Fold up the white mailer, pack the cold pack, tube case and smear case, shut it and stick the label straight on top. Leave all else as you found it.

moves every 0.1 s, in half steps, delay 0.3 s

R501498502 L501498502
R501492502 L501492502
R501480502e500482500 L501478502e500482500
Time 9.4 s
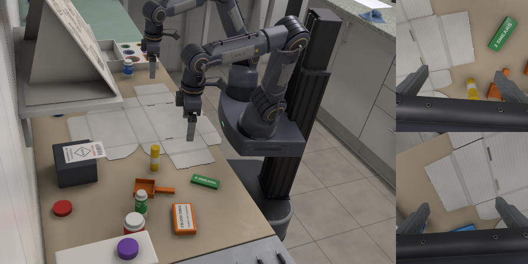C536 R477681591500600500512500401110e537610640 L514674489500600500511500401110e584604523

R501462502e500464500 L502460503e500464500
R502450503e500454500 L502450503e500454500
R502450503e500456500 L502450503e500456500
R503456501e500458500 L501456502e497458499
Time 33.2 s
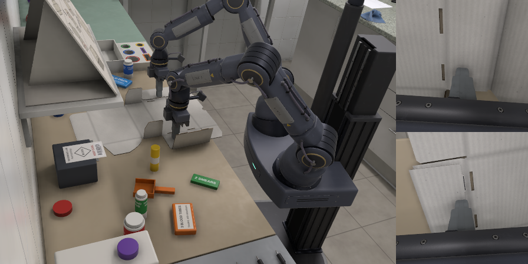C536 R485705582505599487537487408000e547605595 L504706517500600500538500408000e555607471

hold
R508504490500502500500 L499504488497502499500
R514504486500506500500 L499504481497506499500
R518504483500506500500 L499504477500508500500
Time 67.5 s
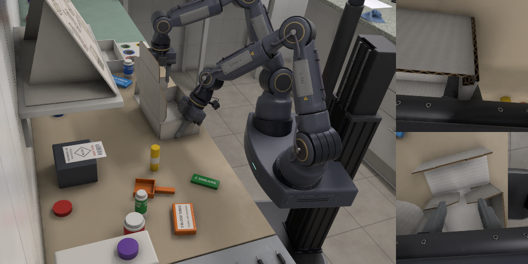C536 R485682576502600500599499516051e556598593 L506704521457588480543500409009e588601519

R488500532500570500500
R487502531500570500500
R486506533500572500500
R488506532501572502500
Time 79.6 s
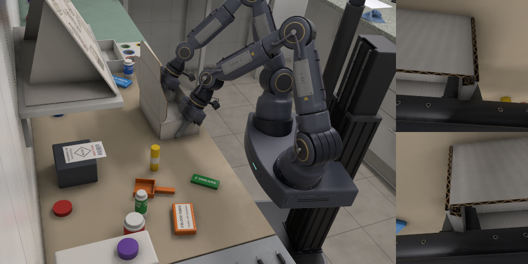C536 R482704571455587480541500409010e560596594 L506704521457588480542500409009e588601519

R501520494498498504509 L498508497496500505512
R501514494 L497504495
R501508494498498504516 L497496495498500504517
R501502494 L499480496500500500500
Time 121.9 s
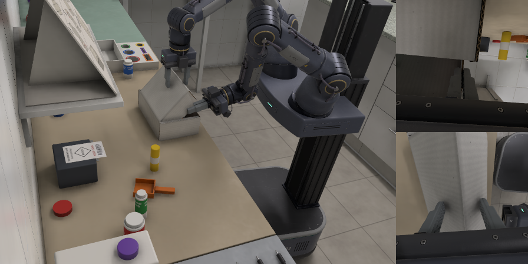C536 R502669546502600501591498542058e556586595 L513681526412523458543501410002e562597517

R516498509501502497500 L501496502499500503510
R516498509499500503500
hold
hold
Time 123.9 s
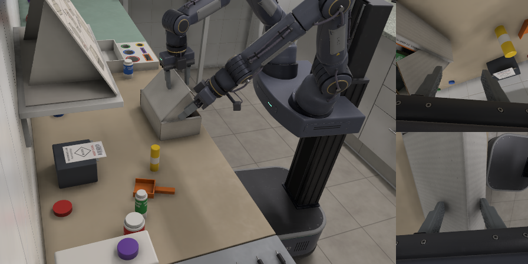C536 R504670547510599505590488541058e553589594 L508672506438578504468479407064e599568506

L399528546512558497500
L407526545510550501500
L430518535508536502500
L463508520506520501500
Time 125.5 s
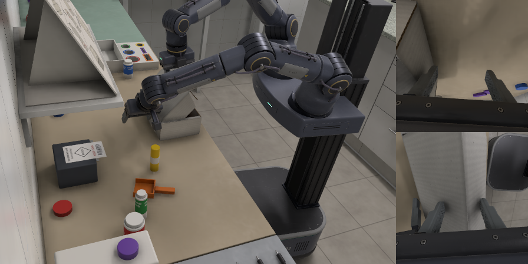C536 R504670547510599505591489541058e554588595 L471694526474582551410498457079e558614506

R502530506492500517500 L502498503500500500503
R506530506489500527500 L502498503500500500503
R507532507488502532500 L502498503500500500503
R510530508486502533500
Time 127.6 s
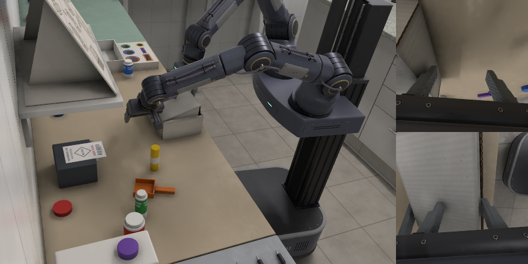C536 R510684550493600497591508541076e560581596 L473694527475582552409499458081e558613506

R501514502 L511454473499498503500
R501510502 L511456473499498503500
L508472483
hold
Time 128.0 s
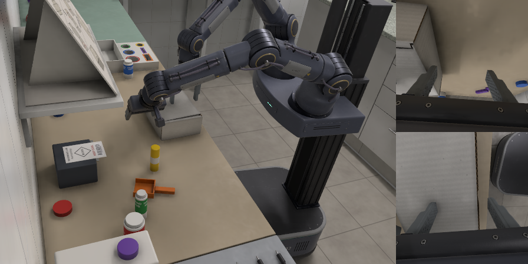C536 R510688550499600500591501541084e558584595 L474686521473582551410498457081e562608503

hold
hold
hold
hold
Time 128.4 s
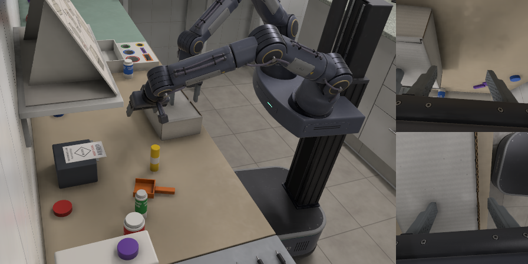C536 R510689550499600500591501541084e557584595 L475682518472581551410497457081e563605502

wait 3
R501484502 L491500479483494514492
R497466502501500497492 L481504453467488527500
R475456509 L474502433455484537500e521450513
R453460519 L471502421448482544492e518454517
R436470526 L469500417445482547500
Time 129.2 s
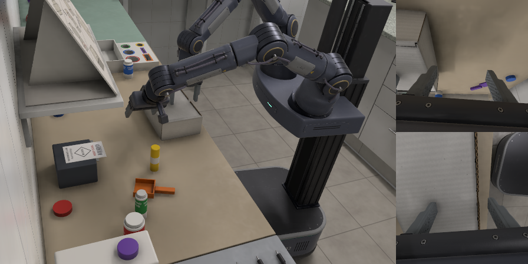C536 R510686550499600500591501541084e558583596 L473682514463584541413484454073e566601503

R427478527500500500492 L469500415443480548492
R427482527 L469494417445480547500
R425484528498500501492 L471492416445480547492
R427484527 L472492418445480547500
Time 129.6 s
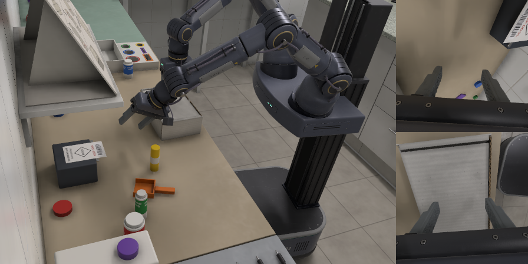C536 R498679555500600500591500541068e553586599 L466683497434575503431441458057e569594506

R428484526501502502492 L475492423446482546492
R456490517 L486494454464488529500
R486496507500500500492 L498494482486494512492
hold
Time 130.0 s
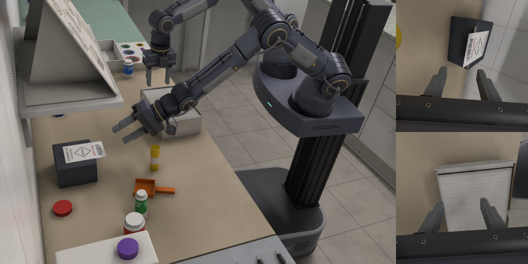C536 R482676560500600500591500541052e545593601 L460682480416545469459411480041e563599510

R504496502498500501492 L503498501500500500497
R501498502
R501500502500500500492
hold
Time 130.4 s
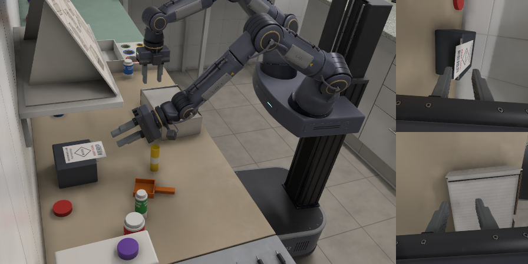C536 R480676561500600500591500541036e544595602 L460681477415539464464408485030e562601512

R501498502500500500492
hold
R504498502500500500492
hold
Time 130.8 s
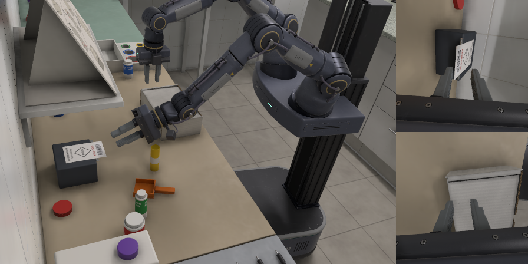C536 R480676561500600500591500541020e544595602 L460681477415539464464408485030e561601512

R501498502501500502495
hold
R501498502500500500497
L497500499
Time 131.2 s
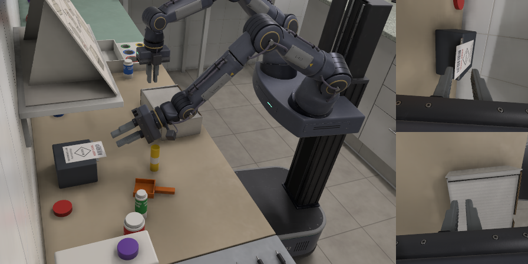C536 R480676561500600500591500541003e544595601 L460681477415539464464408485030e561601512

L485508496
R503500501 L474514491500500500496
L469516489
L469516489500500500488
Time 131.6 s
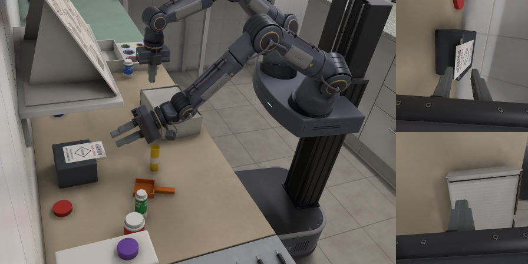C536 R480676561500600500591500541000e544595601 L458682477415539464464408485030e561602512

L467518491
L469514489500500500491
L480508492
L481508489498500501492
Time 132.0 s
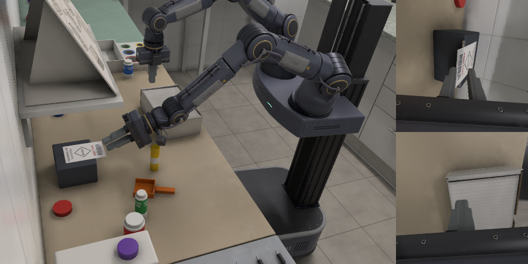C536 R480676561500600500591500541000e544595601 L451686474415539465464408485018e557610512

L487504492
hold
hold
hold
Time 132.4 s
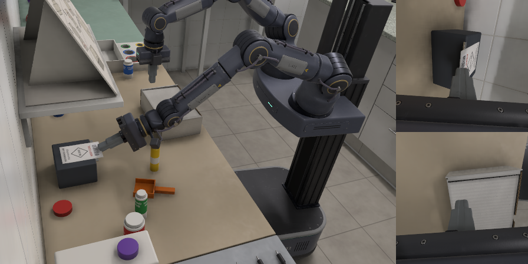C536 R480676561500600500591500541000e543595601 L448688473415539464464408485000e556614512

hold
L498486501
L494470499
L488450496499500506500
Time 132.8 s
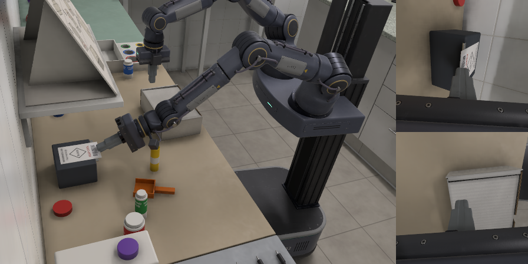C536 R480676561500600500591500541000e544595601 L448688473415538464465408485000e555614512

L484440494497500509500
L494432499494500516500e512478489
L511418509491500523500
L539446537492500517500
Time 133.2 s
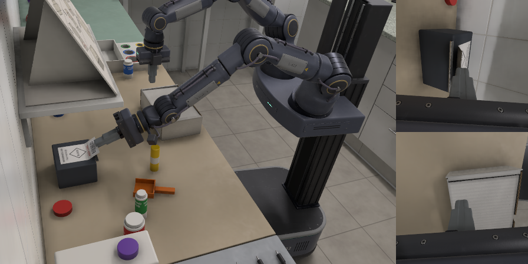C536 R480676561500600500591500541000e544595601 L446681472414537464466407486000e556612513

L555474564495500511500
L564494582
L565500584499498503500
L566504588
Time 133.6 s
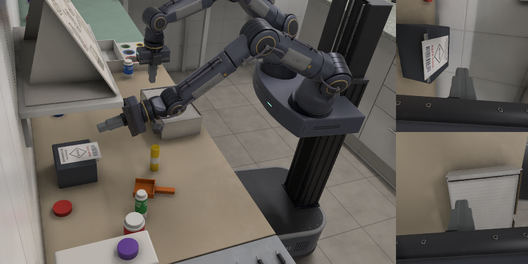C536 R480676560500600500591500541000e544595601 L452669478410524463478403490000e560601514

L565504587498498501500e509470539
L567506585498498501500
L568506587
L567506590
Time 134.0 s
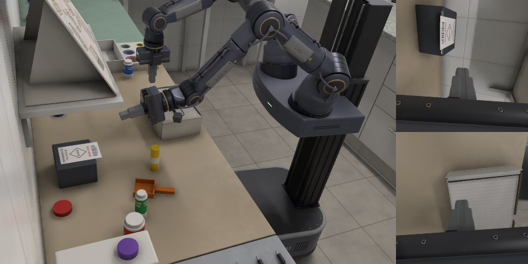C536 R480676561500600500591500541000e544595601 L465670496410523462479403491000e563592523

L565504587500498500500
L566504588
L566504588499498503500e503492548
L566506588e503496548
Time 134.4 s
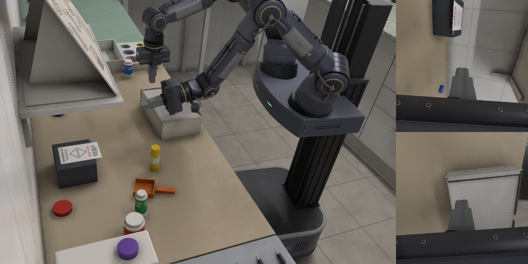C536 R480676561500600500591500541000e544595601 L479671514411522461480403491000e565587532

L567506585498498501500e504498553
L567504585e504500557
L566504588e506502559
L565506587501498502500
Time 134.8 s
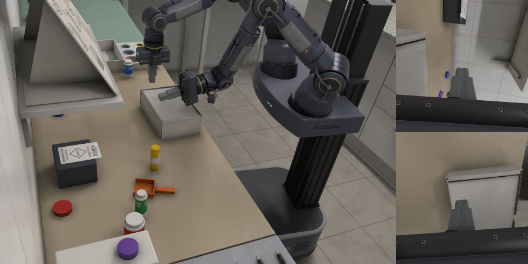C536 R480676561500600500591500541000e544595601 L492672532411521460481402491000e567586542

L559506578
L538502549
L518500519
hold
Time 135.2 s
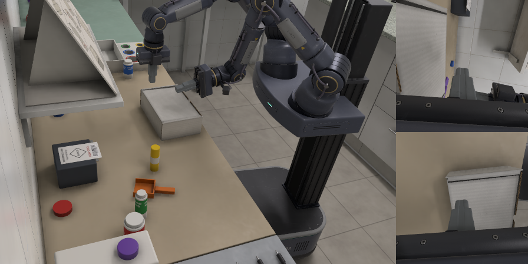C536 R480676561500600500591500541000e544595601 L505673549411521459482402491000e568586555

hold
hold
hold
hold
L499498498
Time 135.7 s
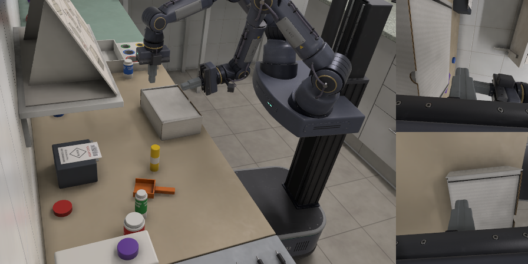C536 R480676561500600500591500541000e544595601 L507674552411521459482402491000e569586557

hold
L502498499
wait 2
L484504477501502497510
L464508450503504493508
L449508423504502492500
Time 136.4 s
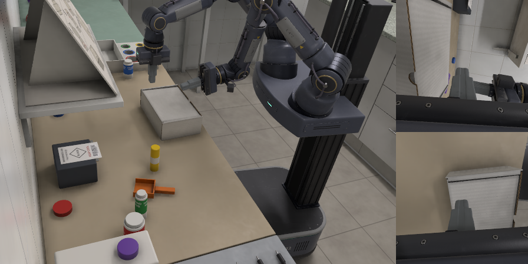C536 R480676561500600500591500541000e544595601 L507674551411521459482402491000e569586556

L445506414504502495511
L443504408502502496500e490502427
L447504410502502496509
L447502406502500496500
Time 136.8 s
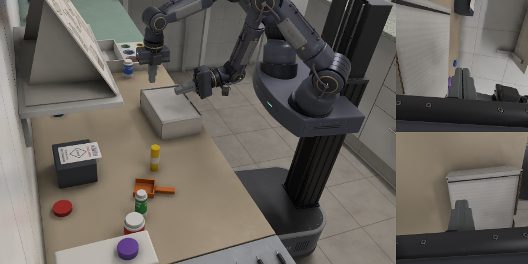C536 R480676561500600500591500541000e544595601 L499675540411525461478403489007e567586546

L449502409501502494503
L446502408
L447504410501502497503
L448508419502500496500
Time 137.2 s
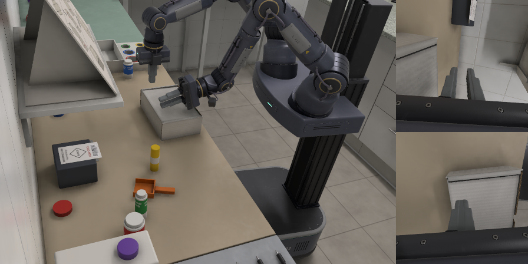C536 R480676561500600500591500541000e544595601 L487676521412528462475404488018e566587533

L450510425
L447514427501500497500e484536455
L444518427501502497505
L441520426
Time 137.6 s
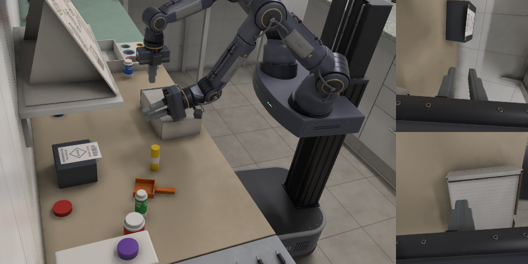C536 R480676561500600500591500541000e544595601 L476678503412531463472405487021e564591524

L438522426
L435524423501500497500
L440522435
L464512461
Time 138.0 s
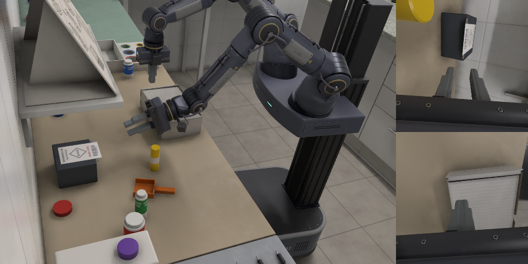C536 R480676561500600500591500541000e544595601 L463682487413532464470405487026e560601515

L487504487500500500503
hold
hold
L502498503
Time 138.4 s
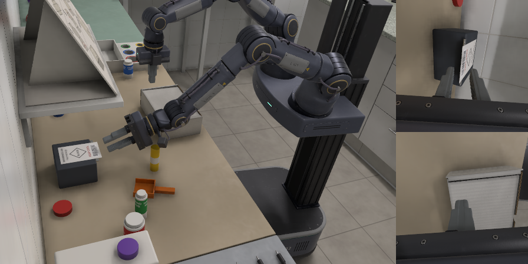C536 R480676560500600500591500541000e544595601 L453686475413534464469406487026e557610511

hold
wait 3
L496500498500500500497
L488502496
L484506494
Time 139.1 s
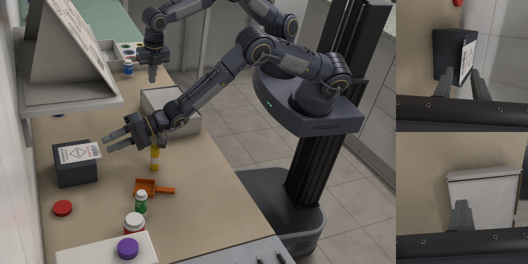C536 R480676561500600500591500541000e544595601 L453686475413534464469406487029e557610511

L481506493
L480504492
L481504493
L488502496
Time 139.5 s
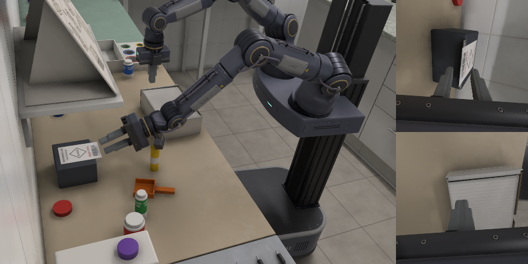C536 R480676561500600500591500541000e544595601 L450687474413534464469406487026e556614511

hold
L503498501500500500497
L504496502500500500474
hold
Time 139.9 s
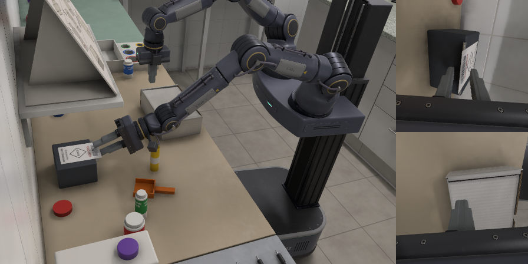C536 R480676561500600500591500541000e544595601 L446689473413534464469406487026e555617511

L501498502
hold
hold
hold
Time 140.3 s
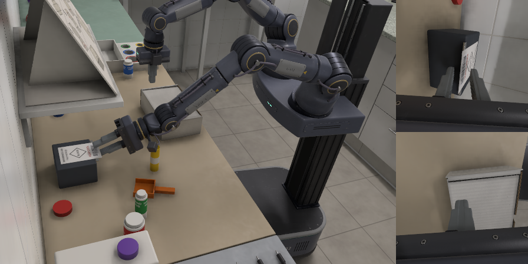C536 R480676561500600500591500541000e544595601 L447688473413534464469406487018e555617511

hold
hold
hold
L500500500
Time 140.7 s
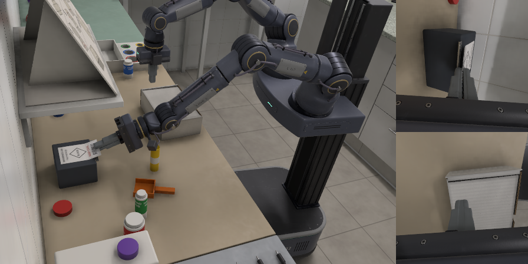C536 R480676561500600500591500541000e544595601 L446687473413532463470405487001e555617511

L496488498
L492474496
L487458494500500500500
L488448496499500503500
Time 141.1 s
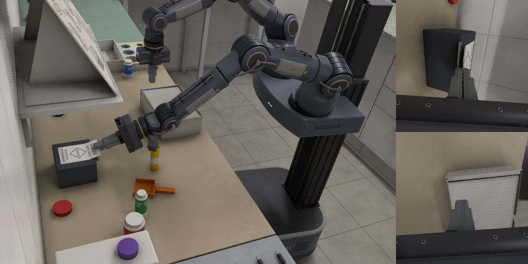C536 R480676561500600500591500541000e544595601 L446686473413533464470406487000e555616512

L493444497497500507500
L507438503496500512500e514472488
L518442509494500516500e517468486
L516460506e512478492
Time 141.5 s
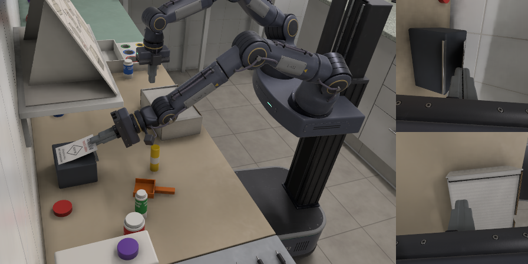C536 R480676561500600500591500541000e544595601 L444678471413532463470405487000e556612513

L506484506498502504500e502496499
L501496502
hold
L505498504
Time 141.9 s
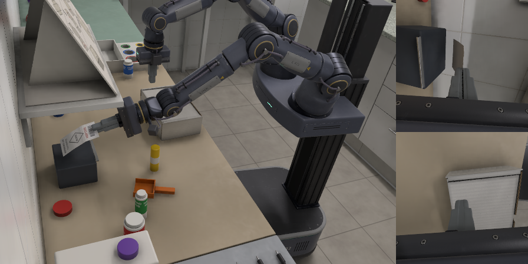C536 R480676561500600500591500541000e544595601 L446669472410524463478403490000e559607511

L521500524
L538500547498498501500
L552502567
L558502577
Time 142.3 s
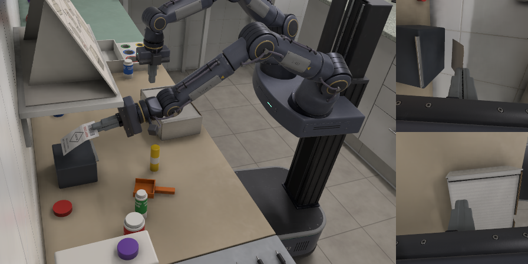C536 R480676561500600500591500541000e544595601 L446669473410524463478403491000e559605511

L562504579501498502500
L563504580e512466535
L563502580e511470534
L564504582498498501500e510474537
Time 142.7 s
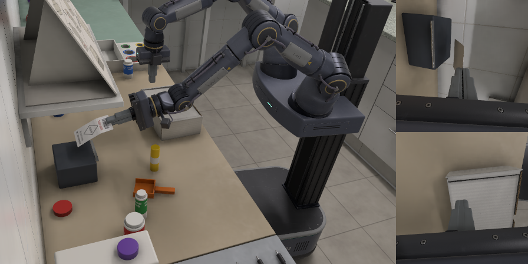C536 R480676561500600500591500541000e544595601 L455669484410523462479403491000e561598517

L564502582
L560504580
L562504582
L564504582
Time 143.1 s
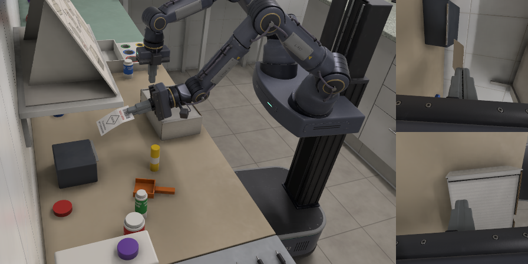C536 R480676561500600500591500541000e544595601 L470671503411522461480403491000e564590527

L563504580499498503500
L562504579
L562504579
L564504582500498500500e505496547
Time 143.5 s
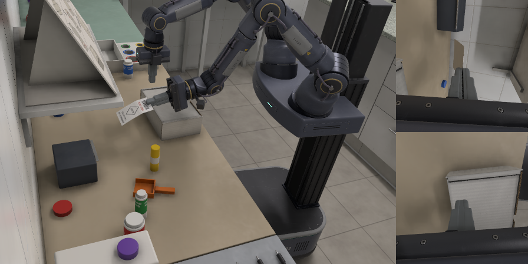C536 R480676561500600500591500541000e544595601 L481671518411522461480403491000e566587534

L563504580
L563504580498498501500
L562502579
L559504574
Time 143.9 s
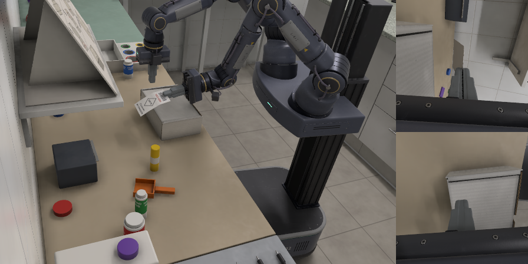C536 R480676561500600500591500541000e544595601 L496673536411521460481402491000e567585547

L538502547
L514500517
hold
hold
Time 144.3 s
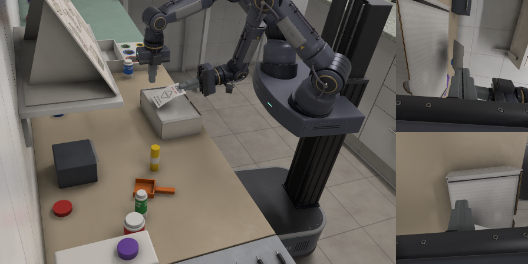C536 R480676561500600500591500541000e544595601 L508674552411521459481402491000e569586558

R515500483 L500514500
R526504463500498500500 L500528500
R536508450 L499536498
R538512446 L499536498
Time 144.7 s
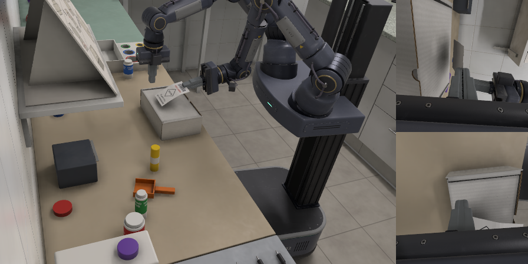C536 R480676561500600500591500541000e544595601 L508674553411521459481402491000e569587558

R540514445 L500530500e479532504
R537522451500498500500 L501522502
R528538467 L503512501
R514550488
